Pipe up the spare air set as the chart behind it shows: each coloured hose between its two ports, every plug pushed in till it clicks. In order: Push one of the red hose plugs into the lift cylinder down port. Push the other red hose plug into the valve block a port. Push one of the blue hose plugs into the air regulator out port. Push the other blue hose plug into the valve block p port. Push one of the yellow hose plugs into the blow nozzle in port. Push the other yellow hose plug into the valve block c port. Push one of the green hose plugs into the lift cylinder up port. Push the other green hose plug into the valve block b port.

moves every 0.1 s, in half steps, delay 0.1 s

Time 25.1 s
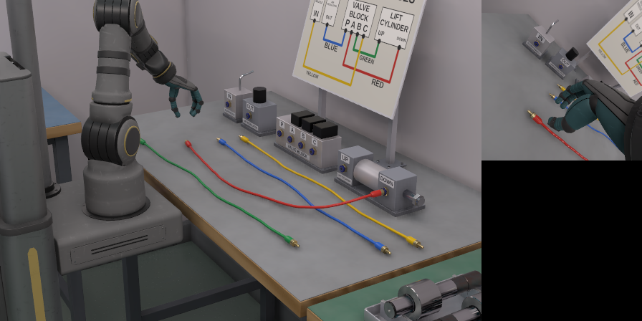C522 R464661734500600500594499534027t513520604i520559605m505560605e438578652

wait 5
R504522497
R507546495
R511572493
R511584493500502500500
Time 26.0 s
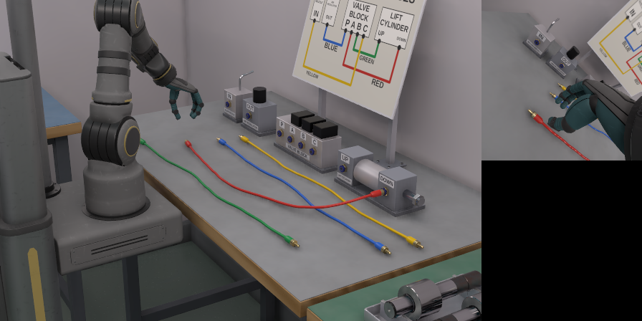C522 R465665733501600500594499534027t513520604i520559605m505560605e439579654

R511582495
R506572497
R504558497
R502546496
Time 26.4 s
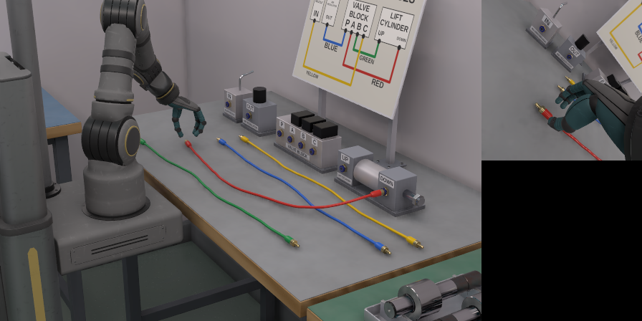C522 R466676733501600500594500533027t513520604i520559605m505560605e440581659

R502530498
R500516498
hold
hold
